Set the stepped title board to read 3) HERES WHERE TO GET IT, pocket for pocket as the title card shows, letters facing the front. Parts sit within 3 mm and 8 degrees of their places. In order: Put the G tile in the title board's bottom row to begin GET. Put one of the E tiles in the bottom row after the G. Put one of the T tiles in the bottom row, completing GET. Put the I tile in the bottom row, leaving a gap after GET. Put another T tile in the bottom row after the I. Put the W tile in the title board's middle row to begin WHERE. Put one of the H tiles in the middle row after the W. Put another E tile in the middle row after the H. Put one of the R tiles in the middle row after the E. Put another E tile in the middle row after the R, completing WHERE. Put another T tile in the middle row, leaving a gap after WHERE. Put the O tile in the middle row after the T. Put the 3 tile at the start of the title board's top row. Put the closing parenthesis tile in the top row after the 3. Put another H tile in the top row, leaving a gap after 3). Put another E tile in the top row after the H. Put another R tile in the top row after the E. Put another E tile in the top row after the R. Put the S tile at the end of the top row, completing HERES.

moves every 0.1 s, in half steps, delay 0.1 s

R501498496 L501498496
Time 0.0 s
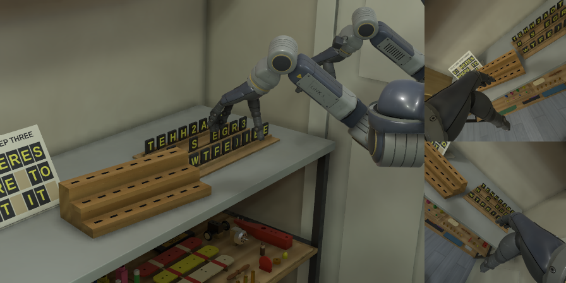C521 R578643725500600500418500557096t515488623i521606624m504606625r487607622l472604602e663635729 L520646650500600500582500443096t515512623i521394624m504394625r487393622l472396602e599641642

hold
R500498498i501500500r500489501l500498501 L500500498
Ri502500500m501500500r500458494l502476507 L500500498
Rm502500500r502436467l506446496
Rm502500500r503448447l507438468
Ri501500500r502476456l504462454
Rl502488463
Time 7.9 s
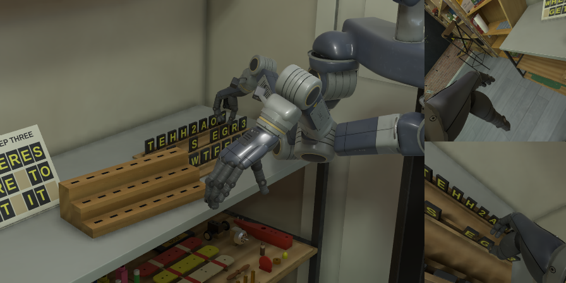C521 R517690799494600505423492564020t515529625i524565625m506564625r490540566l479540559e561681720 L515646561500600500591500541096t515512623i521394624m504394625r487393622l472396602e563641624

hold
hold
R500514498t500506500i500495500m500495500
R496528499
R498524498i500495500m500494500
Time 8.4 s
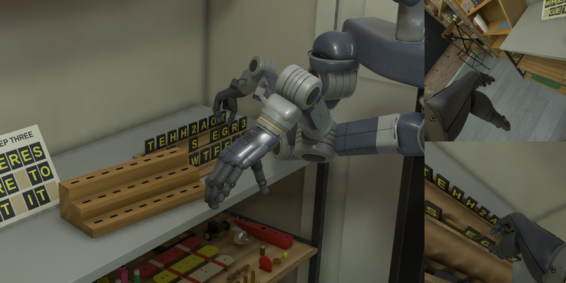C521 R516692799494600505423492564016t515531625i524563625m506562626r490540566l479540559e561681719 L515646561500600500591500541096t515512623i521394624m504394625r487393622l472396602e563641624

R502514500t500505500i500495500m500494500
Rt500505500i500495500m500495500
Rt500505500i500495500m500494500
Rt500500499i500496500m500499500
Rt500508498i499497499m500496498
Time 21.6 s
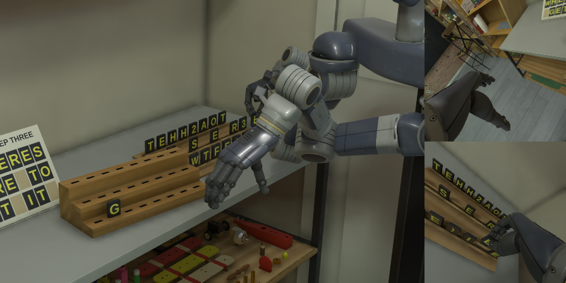C521 R540680792494600506423492564003t515538624i524556625m506555625r491540559l479540554e560681718 L515646561500600500591500541096t515512623i521394624m504394625r487393622l472396602e563641624

R452458422
R447474414r499501499l500501498
R446486412498502500500
R446490412
R446492412498502500500t501517494r500501499
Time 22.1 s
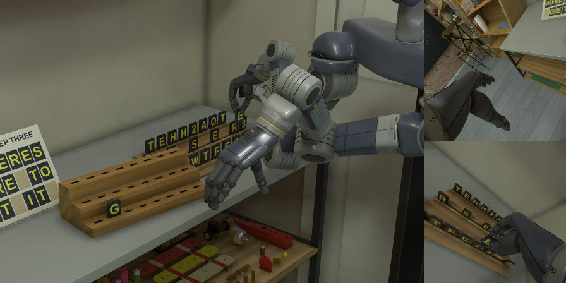C521 R525672770494600506424492564003t515538624i524556625m506555625r490542557l478542551e555684711 L515646561500600500591500541096t515512623i521394624m504394625r487393622l472396602e563641624

R444492412500504500500
R444492412500504500500
R446492412498504500500
R446492412
R444492412500502502500
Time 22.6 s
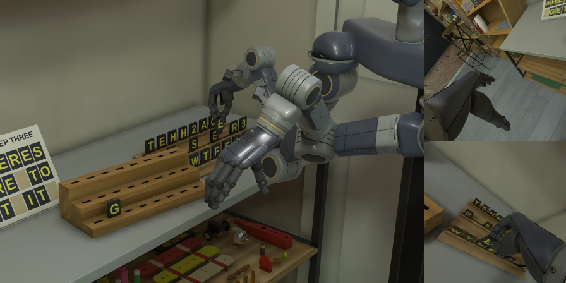C521 R509670745495600505426493567003t515538624i524556625m506555625r490542556l478542551e553688699 L515646561500600500591500541096t515512623i521394624m504394625r487393622l472396602e563641624

R447490416500504502500
R451490420
R457492429498502500500
R464494440
R469494450500502500500e487494494
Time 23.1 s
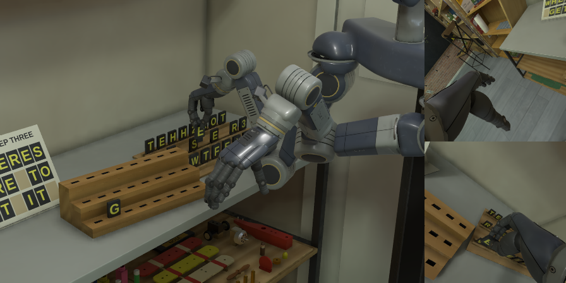C521 R495668724494600505428492569003t515538624i524556625m506555625r490542556l478542551e549688691 L515646561500600500591500541096t515512623i521394624m504394625r487393622l472396602e563641624

R474496453
R472496451
R467494446498502500500
R460492437
R456492427500502500500e467486460
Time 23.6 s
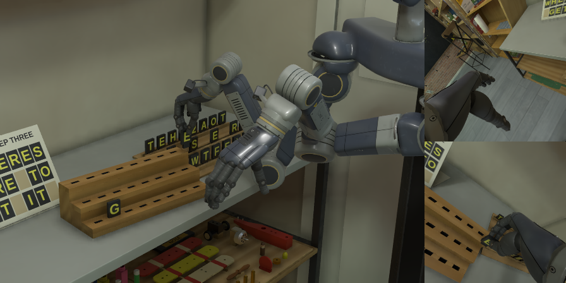C521 R486667709495600505430493571003t515538624i524556625m506555625r490542556l478542551e544686688 L515646561500600500591500541096t515512623i521394624m504394625r487393622l472396602e563641624

R451492420500504500500e465484446
R446492412500504500500e465480446
R446490412500504502500e466476452
R447490414e469474448
R449492416500502500500e475472433
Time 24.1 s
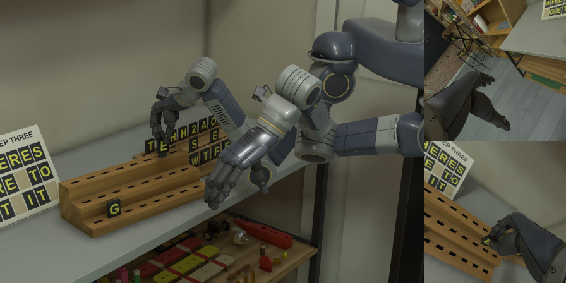C521 R471665686495600505432492573003t515538624i524556625m506555625r490542556l478542551e534681676 L515646561500600500591500541096t515512623i521394624m504394625r487393622l472396602e563641624

R451496420500504500500e484472419
R454502421e491474429
R456514425
R459536435
R465558444
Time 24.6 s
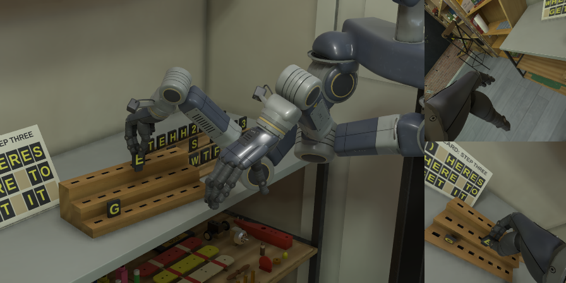C521 R456667665495600506433492574003t515538624i524556625m506555625r490542556l478542551e530674658 L515646561500600500591500541096t515512623i521394624m504394625r487393622l472396602e563641624

R477570461
R491572479
R499562492
R502548498
R502526500
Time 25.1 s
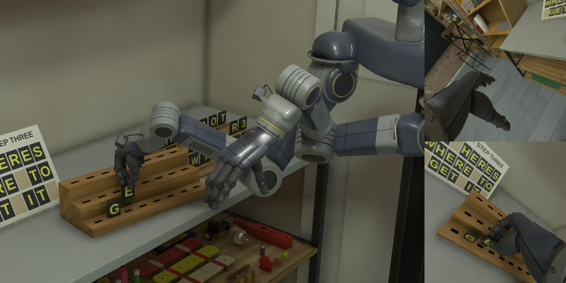C521 R452686657495600506433492574003t515538624i524556625m506555625r490542556l478542551e535677657 L515646561500600500591500541096t515512623i521394624m504394625r487393622l472396602e563641624

hold
hold
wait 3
R506498499
hold
hold
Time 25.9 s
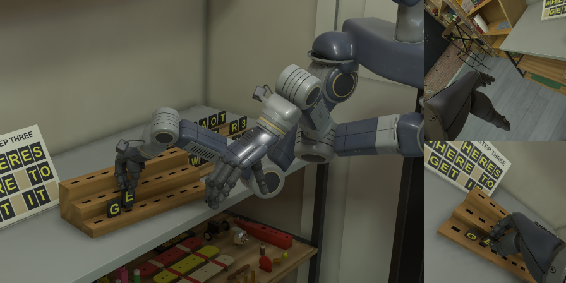C521 R452688657495600505433492574003t515538624i524556625m506555625r490542556l478542551e536679658 L515646561500600500591500541096t515512623i521394624m504394625r487393622l472396602e563641624

R502498500
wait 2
R502502500
R502508500500498500500
R502510500
R502508500
R502508500
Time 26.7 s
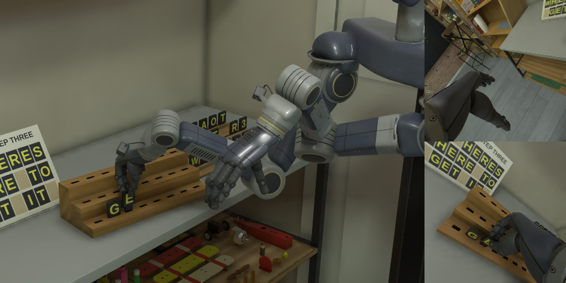C521 R452690657495600505433493574003t515538624i524556625m506555625r490542556l478542551e537679658 L515646561500600500591500541096t515512623i521394624m504394625r487393622l472396602e563641624

R502508500
R502506500
R502508500
R504508499
R504508499
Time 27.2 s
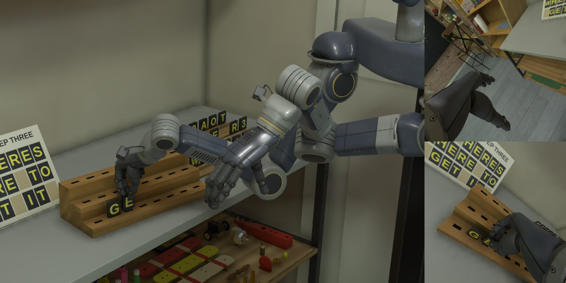C521 R452692657495600505433493574003t515538624i524556625m506555625r490542556l478542551e538680658 L515646561500600500591500541096t515512623i521394624m504394625r487393622l472396602e563641624

R502506498
hold
hold
R502500500
hold
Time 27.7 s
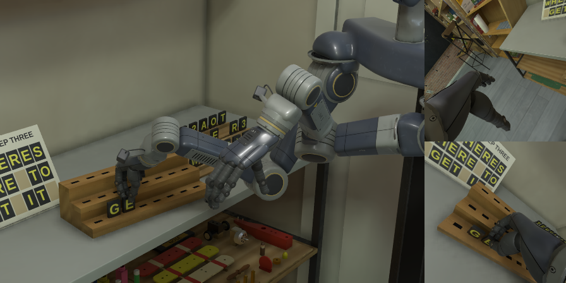C521 R452694657495600505433492574003t515538624i524556625m506555625r490542556l478542551e538681659 L515646561500600500591500541096t515512623i521394624m504394625r487393622l472396602e563641624

Rt500510497i499495499m500495498
R502502500t500502500i500499500m500499500
Rt500499500i500501500m500501500
R502500500t500498500i500503500m500503500
Rt500497500i500504500m500504500
R502496500t500494500i500507500m500507500r500499501l500499501
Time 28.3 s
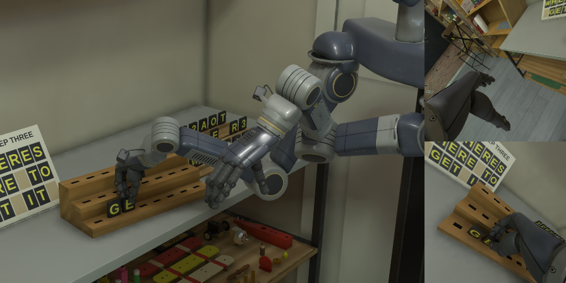C521 R452694657495600505433493574007t514535625i524558625m506557625r490542556l478542551e538681659 L515646561500600500591500541096t515512623i521394624m504394625r487393622l472396602e563641624

R504488499t500494500m500507500r500497503
R504476499m500507500r500499506l500498505
R502462504500498502500m500503500r500499505l501499504
R502446512i499501500l501498504
R504440532500498500500t501500500m500499500r500500502l501499504
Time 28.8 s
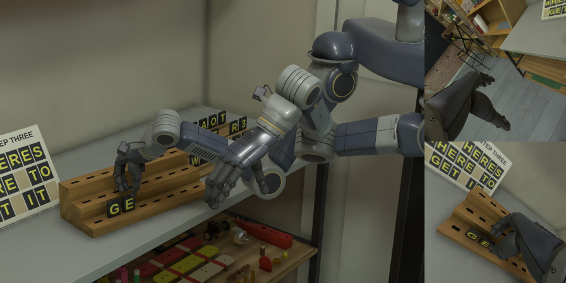C521 R452688658494600505432492573020t514529625i524564625m506565625r490540562l478540555e537680658 L515646561500600500591500541096t515512623i521394624m504394625r487393622l472396602e563641624

R506446564r500500502l500500504
R508460590500496500500r500500502
R507478602500496500500r500500502
R508492606502496500500r500500502
R508498608502496500500
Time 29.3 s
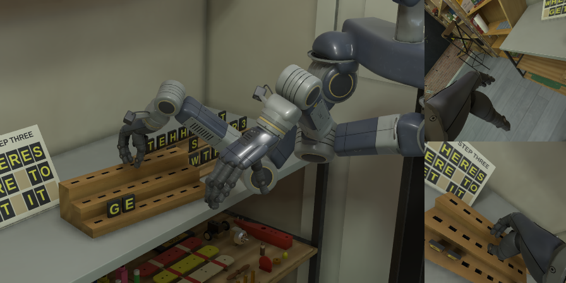C521 R453677679494600505430492571020t515529625i523565625m506565625r490540565l478539560e534678664 L515646561500600500591500541096t515512623i521394624m504394625r487393622l472396602e563641624

R510500608500496500500
R510500608500496502500
R508500608500496502500
R508500606500496500500
R508498606502496500500
